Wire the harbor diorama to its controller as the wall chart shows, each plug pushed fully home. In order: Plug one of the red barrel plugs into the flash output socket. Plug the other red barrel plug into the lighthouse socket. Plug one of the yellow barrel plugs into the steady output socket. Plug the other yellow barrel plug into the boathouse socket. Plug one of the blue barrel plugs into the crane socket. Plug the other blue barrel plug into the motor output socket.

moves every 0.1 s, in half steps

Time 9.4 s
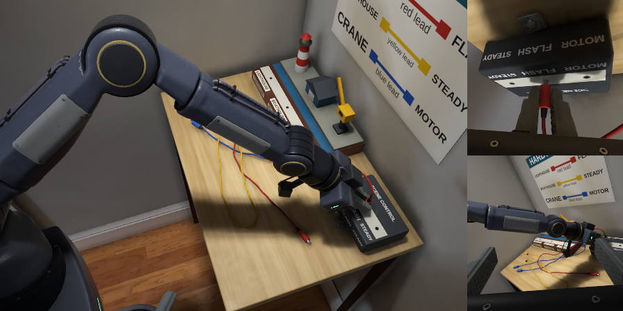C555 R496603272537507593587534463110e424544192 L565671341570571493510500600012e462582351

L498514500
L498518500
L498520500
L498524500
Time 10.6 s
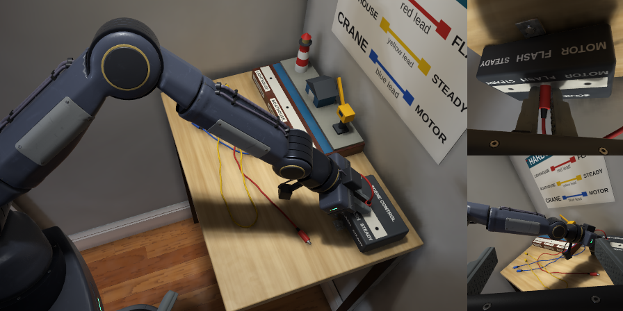C555 R497603272537507593587534463110e424544192 L566673341571570493510500599012e463583351

hold
hold
L496498501501500504500
L494496501
hold
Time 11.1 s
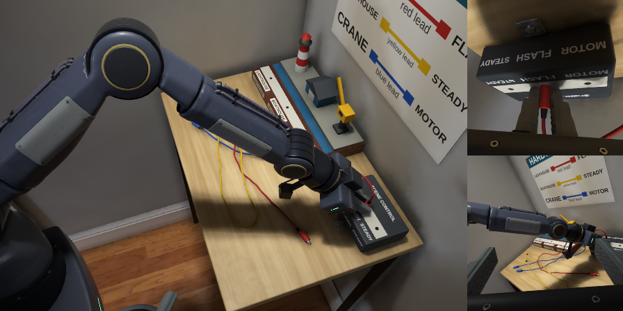C555 R497603272537507593587534463110e424544192 L566673341570571493510500599012e463583351

hold
hold
L498498500500500500500
hold
hold
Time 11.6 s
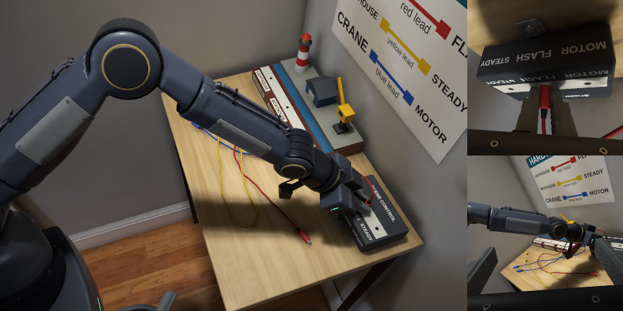C555 R496603272537507593587534463110e424544192 L566673341570571493510500599012e463583351

hold
L498498500
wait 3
L498498500500500500513
hold
L496496501500500502500
hold
hold
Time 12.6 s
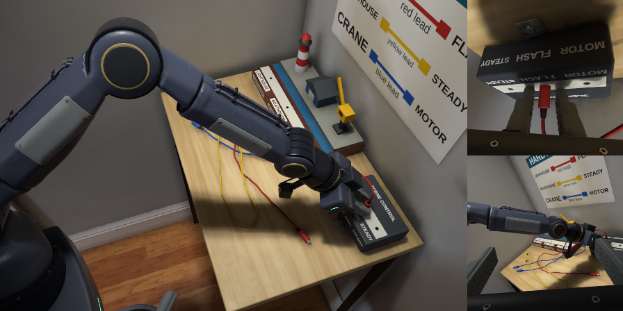C555 R497603272537507593587534463110e424544192 L566672341570571493510500599024e463583352

L498498498
hold
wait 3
L488480500
L472458503
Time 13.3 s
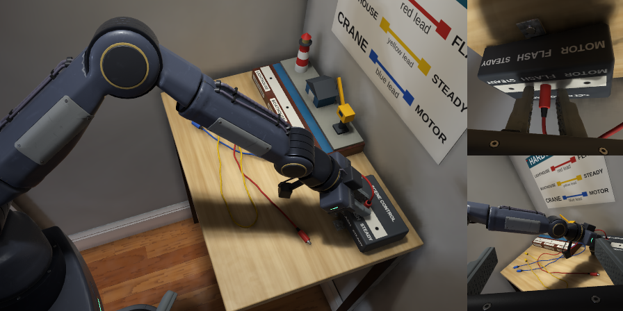C555 R497603272537507593587534463110e424544192 L565671341569572493510500599025e462582351

L452434505492494501500
L436426506480488504500
L434432506461476511500
L438448507448466516500
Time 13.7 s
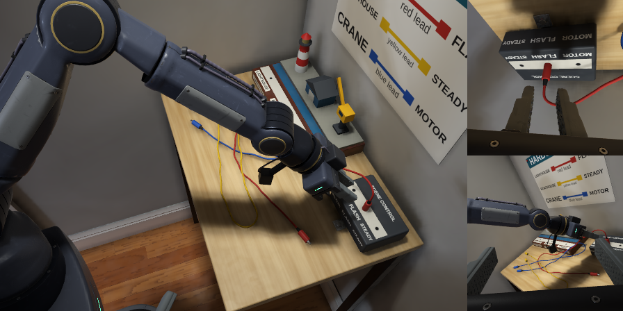C555 R496603272537507593587534463110e424544192 L554658342568572489501514599025e450570356

L448464506443460521500
L454476503441458523500
L458484502442456525500
L460490501444456525500
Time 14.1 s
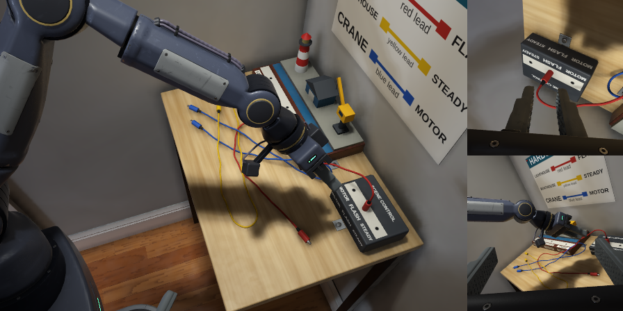C555 R497603272537507593587534463110e424544192 L544652343562576478468549581025e441567362

L464496501446456526500
L467500500446456528500
L469504500447454530500
L472506501451456530500
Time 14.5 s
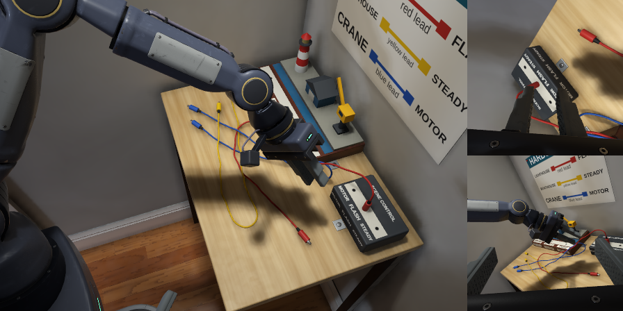C555 R497603272537507593587534463110e424544192 L538652343556577469440564548025e437567365

L471510499451456532500
L475514499451458534500
L477520496452458536500
L479524496452456537500
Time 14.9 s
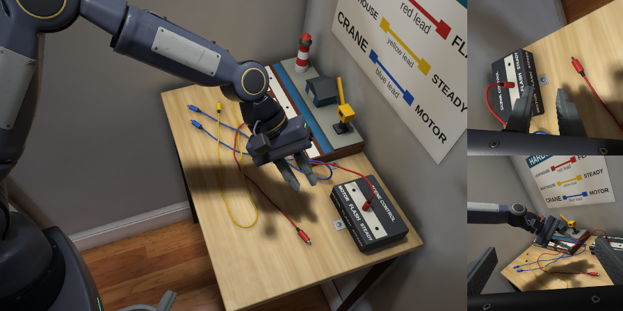C555 R497603272537507593587534463110e424544192 L533654343550576458417556502025e437568366

L479530494452456539500
L482534493455458541500
L486544490457460543500
L492550487461464542500
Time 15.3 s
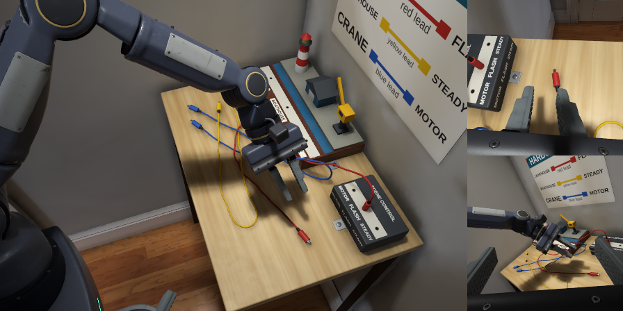C555 R497603272537507593587534463110e424544192 L529663341542573446412519456025e441573368

L495550487473476529500
L500544488486488515500
L500526492497496505500
L499510496
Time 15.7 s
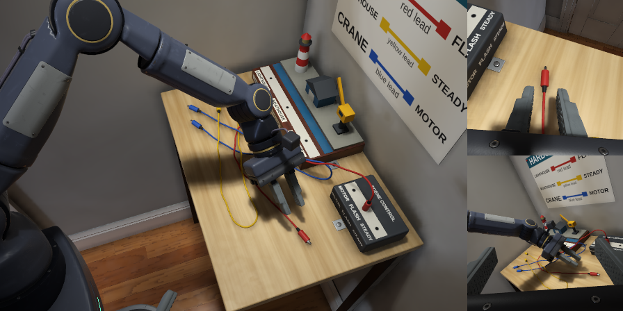C555 R497603272537507593587534463110e424544192 L529672339538571441416500445025e447579369

hold
hold
L508504486
L515512473500498500500
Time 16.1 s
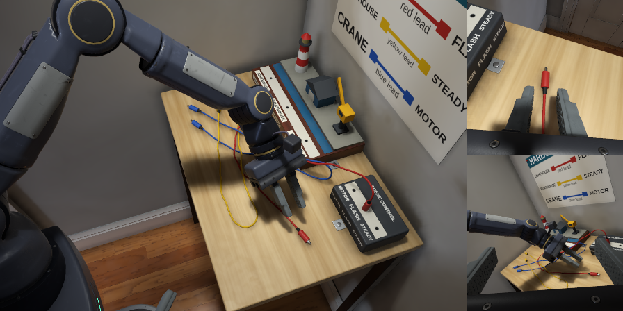C555 R496603272537507593587534463110e424544192 L530673337539571442416500445025e447579368

L523528459498496500500
L525540459500496498500
L516544468500498498500
L508540480
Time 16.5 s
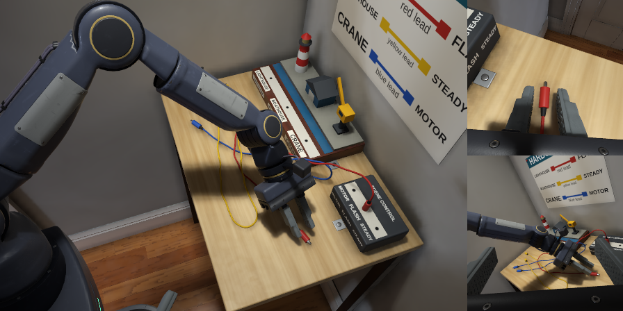C555 R497603272537507593587534463110e424544192 L534681330540571442418500443025e453585367

L503530493
L502520498
L500510500
L498504498
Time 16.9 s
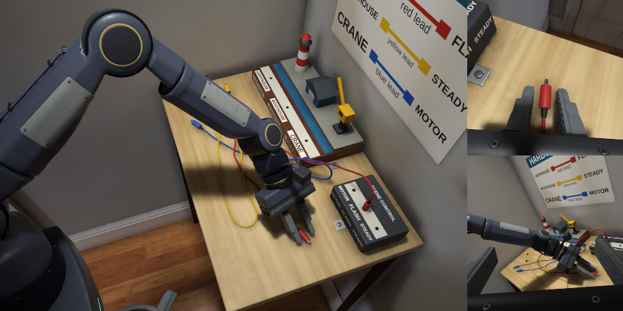C555 R496603272537507593587534463110e424544192 L535685330540571442418500443025e455588367

hold
hold
L498500498500500500475
L498498498
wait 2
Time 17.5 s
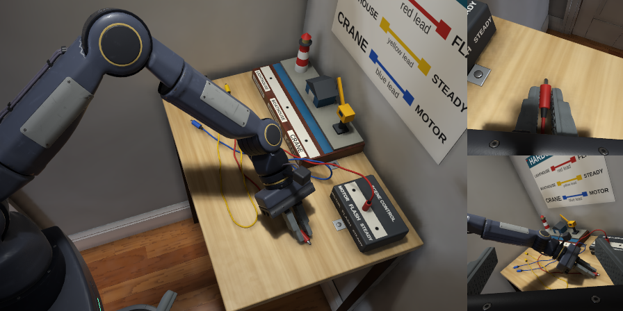C555 R497603272537507593587534463110e424544192 L535685330540571442418500443012e455588367

hold
hold
L498498500
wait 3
L498476502
L498452511502502498500e482470499
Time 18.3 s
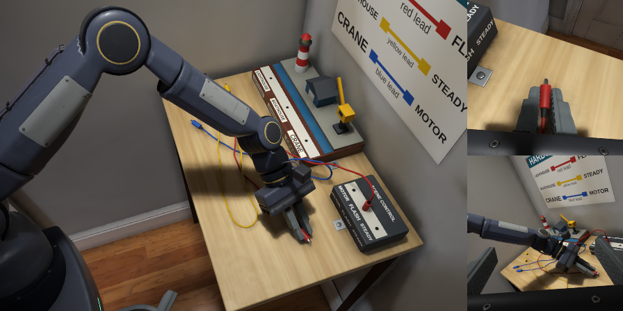C555 R497603272537507593587534463110e424544192 L535682330540571442418500443012e454587367

L494426534514506487500e462450503
L489414561527514472500
L486416586542520464500
L485430603550524460500
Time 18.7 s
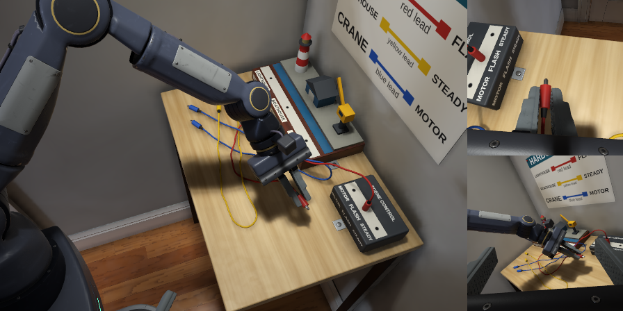C555 R496603272537507593587534463110e424544192 L533667341547573451415523452012e444576368

L483442615558528461500
L482456621561530466500
L482466623562530470500
L483470627564530474500
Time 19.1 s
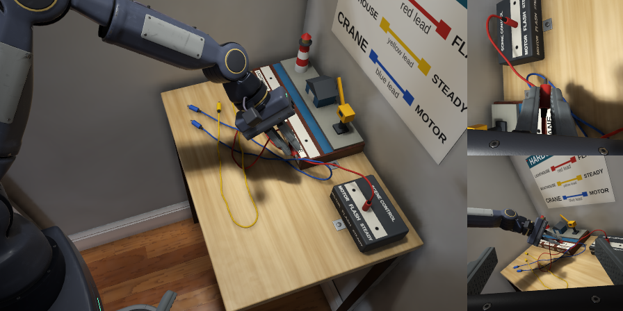C555 R497603272537507593587534463110e424544192 L529657370559576475420560494012e431569371

L483478625565530480500
L483484627566530484500
L484492629567530487500
L484498629568530491500
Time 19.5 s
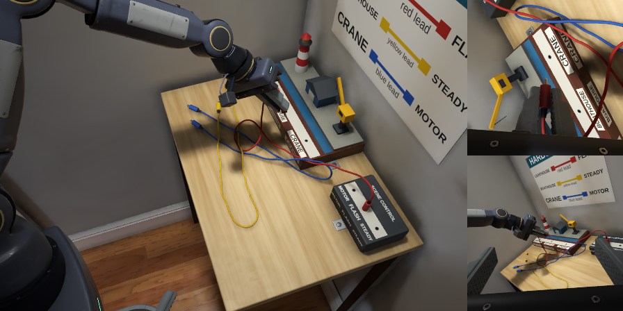C555 R496603272537507593587534463110e424544192 L525654397565576498431560541012e425568374

L485502629569528497500
L487508627567528502500
L487516629571528507500
L489528624567524512500
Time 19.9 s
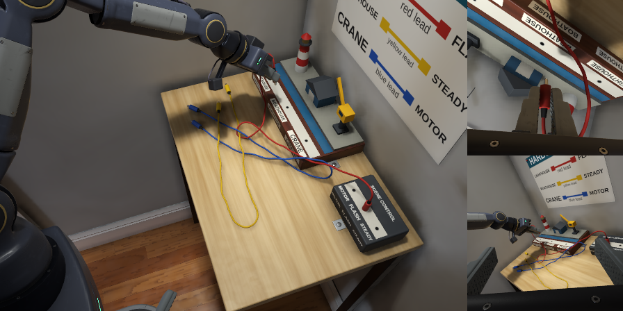C555 R496603272537507593587534463110e424544192 L522657423564573522442528577012e424573379

L493540613559520513500
L498552600548518515500
L502552567528510509500
L505546536
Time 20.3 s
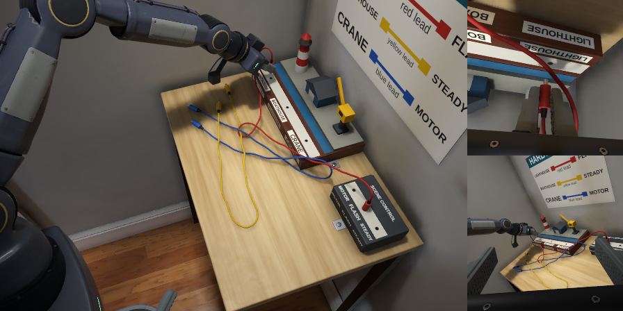C555 R497603272537507593587534463110e424544192 L522668442561571535450500587012e430584384

L502526512
hold
hold
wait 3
L501496496
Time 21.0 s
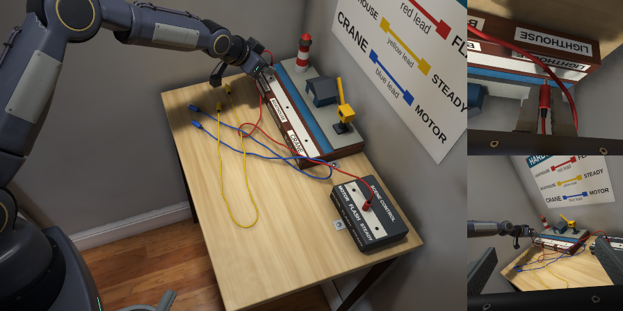C555 R496603272537507593587534463110e424544192 L523670443561570536450500586012e431587385

hold
hold
hold
L498500498
L500502498
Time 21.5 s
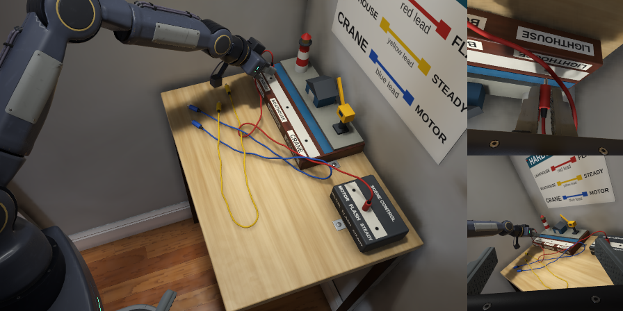C555 R496603272537507593587534463110e424544192 L523670442561570536450500586012e431587385

L500506498
L500506498
L498508498
L498508498
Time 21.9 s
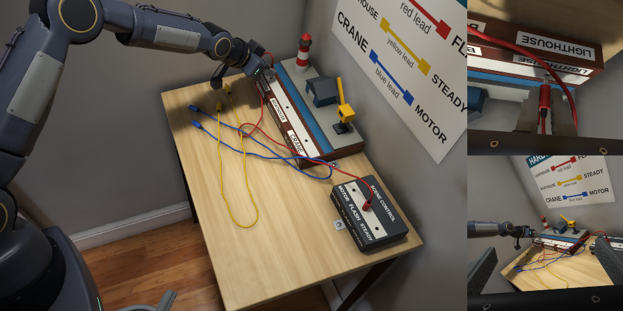C555 R496603272537507593587534463110e424544192 L523672442561570536450500586012e432588385

L498510498
L500510498
L499512496
L499514496
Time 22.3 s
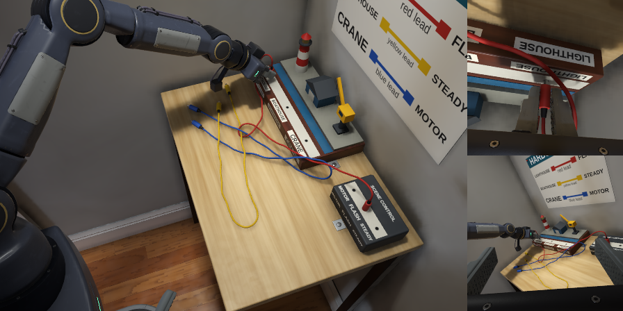C555 R496603272537507593587534463110e424544192 L523673442562570536449500586012e432589385

L499516496
L499520496498500502500
L499524496
L499526496
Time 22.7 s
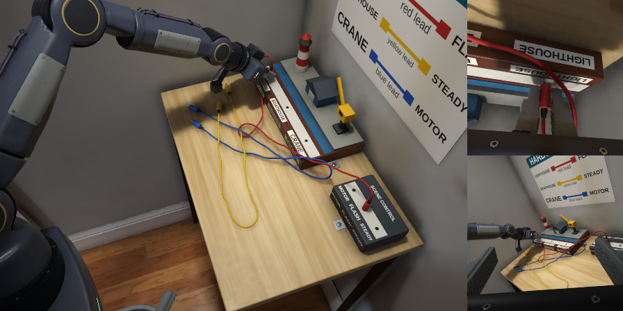C555 R496603272537507593587534463110e425544192 L523674442562569537449500586012e432590385

L499530496
L499528496
L499532496
L500500500500500500500
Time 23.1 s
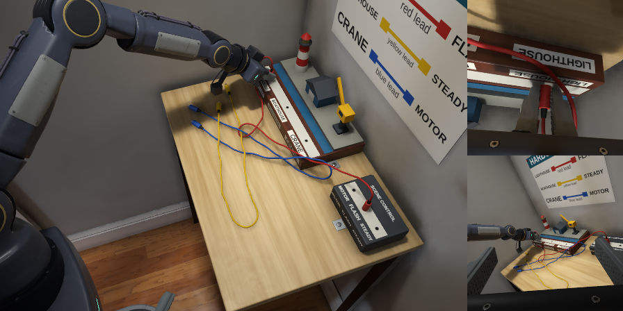C555 R496603272537507593587534463110e425544192 L523675443563568537449500586012e432591386

L500500498496500503500
hold
hold
hold
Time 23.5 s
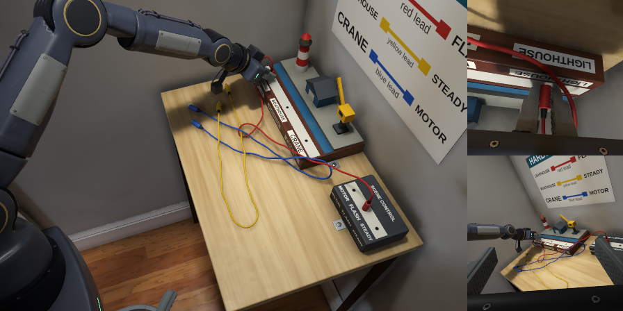C555 R497603272537507593587534463110e424544192 L523675443562570536449500586012e432590386

hold
L499498496498500502500
L499496496
hold
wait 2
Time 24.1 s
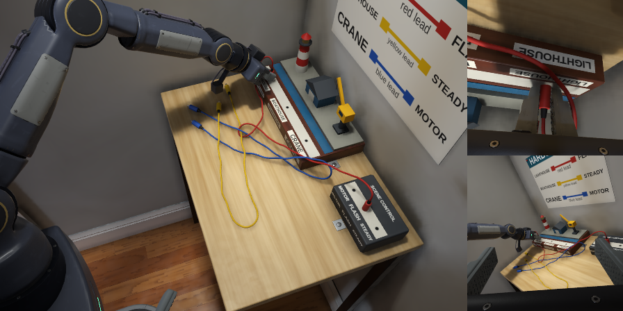C555 R496603272537507593587534463110e424544192 L523675443561570536449500586012e433590385

L497496496500502500513
hold
hold
hold
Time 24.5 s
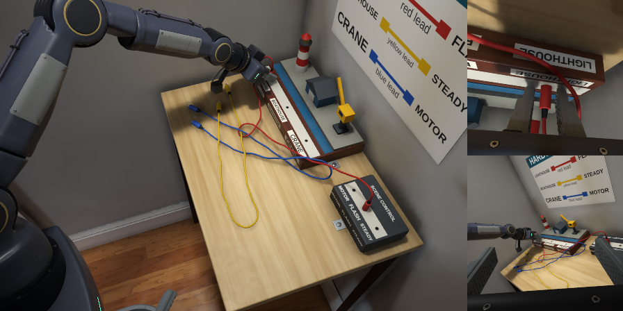C555 R496603272537507593587534463110e424544192 L523675442561570536450500586025e432590386

hold
hold
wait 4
L488482492
L477460484
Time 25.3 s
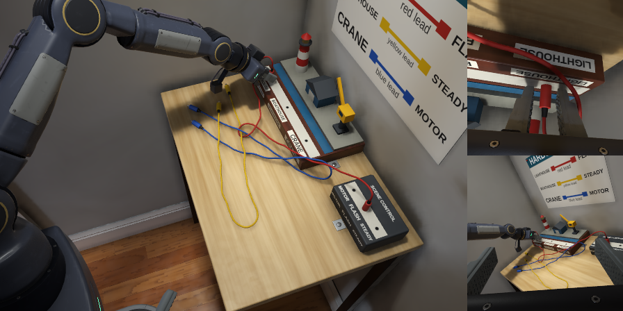C555 R497603272537507593587534463110e424544192 L522674442561571536450500586025e432589385

L460434471507504505500
L448426459514510512500
L442430452529522525500
L446446453539532535500
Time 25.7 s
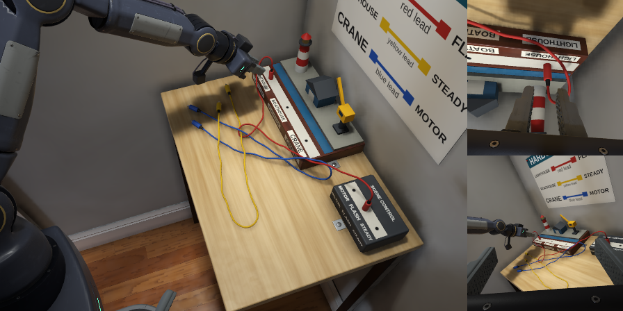C555 R496603272537507593587534463110e424544192 L514662436559571538454491588025e426572377

L453458456545538543500
L456470459545540546500
L460480463541540547500
L463486466539540548500
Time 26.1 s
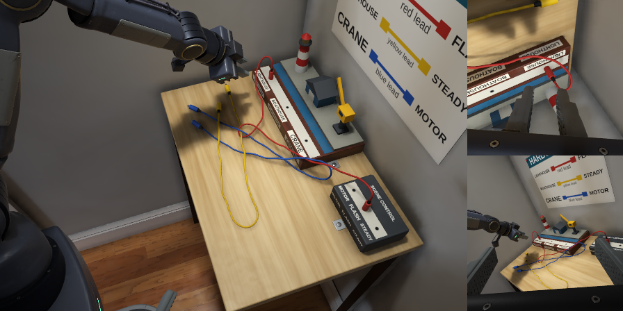C555 R497603272537507593587534463110e424544192 L504654426547575547493451587025e429559362

L468492469537542548500
L470496469538542550500
L470502469536542552500
L472504471532542551500
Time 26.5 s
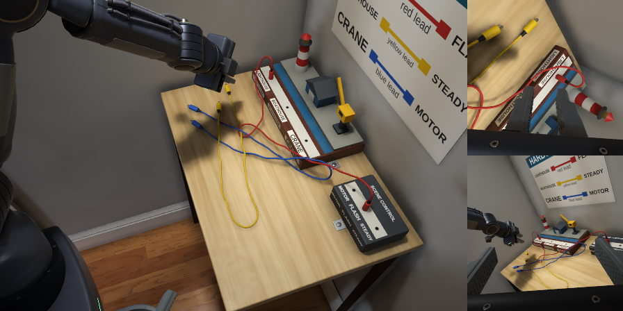C555 R497603272537507593587534463110e424544192 L498653419535576554537436567025e433555351

L473508475530542551500
L473512477530540551500
L475518476528542554500
L478520478526542554500
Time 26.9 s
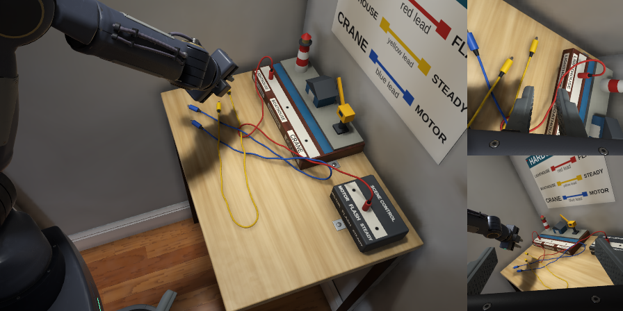C555 R496603272537507593587534463110e424544192 L493655415525576560572444540025e437554344

L478526482523540557500
L481532485521538557500
L484542491519536558500
L487550494516534554500
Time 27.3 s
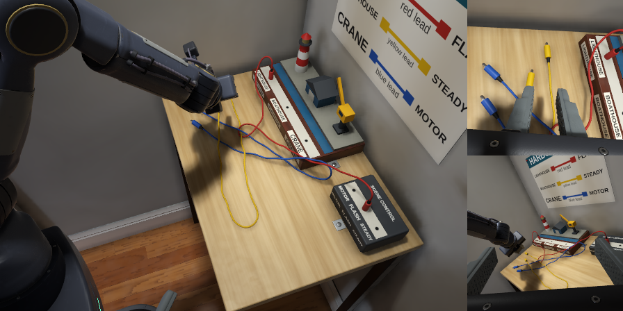C555 R497603272537507593587534463110e424544192 L489661412513573567597476508025e445558341

L490552502511524539500
L493544507506512519500
L495524507
hold
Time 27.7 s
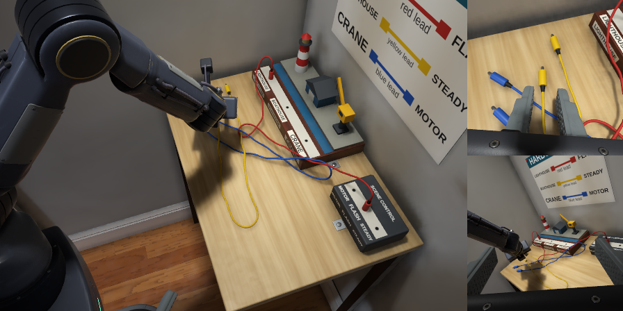C555 R497603272537507593587534463110e424544192 L487672412505571570600500493025e453565341

L498500498500500500500
hold
L500500502
L499504516500498500500
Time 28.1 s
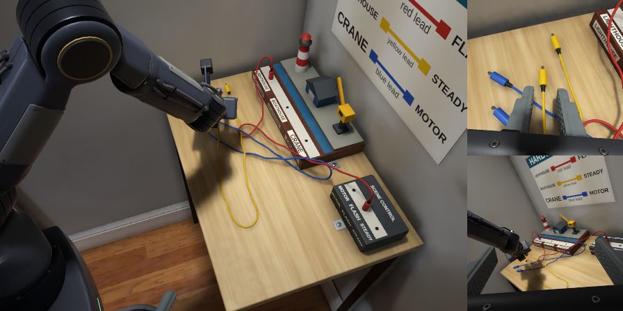C555 R497603272537507593587534463110e424544192 L487672412505571570600500492025e453565341

L498512531500494500500
L498528543500488500500
L499542547500486500500
L499546537500490500500
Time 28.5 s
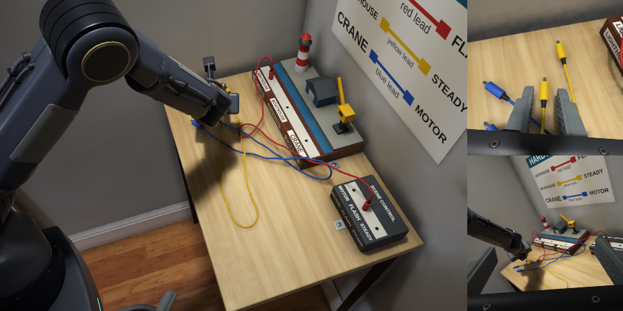C555 R497603272537507593587534463110e424544192 L487676419501571571600500498025e457571346

L500540520
L499530506
L498520500
L498510500
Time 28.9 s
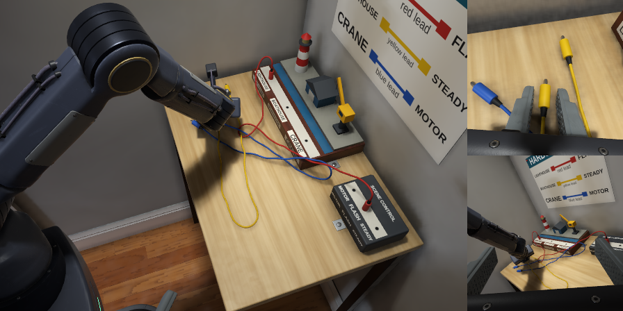C555 R497603272537507593587534463110e424544192 L487685423499571571600500501025e461578348

hold
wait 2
L498500500500500500475
hold
L498498500
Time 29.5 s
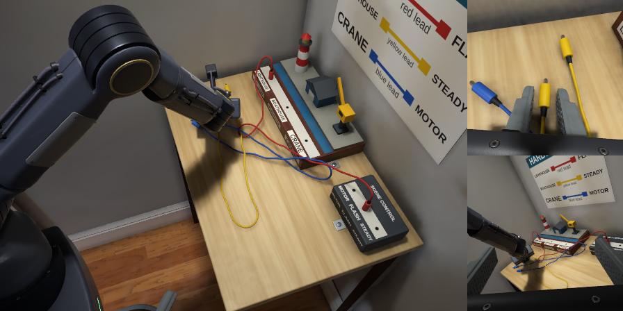C555 R497603272537507593587534463110e424544192 L487685423499571571600500501025e461578348

hold
hold
hold
hold
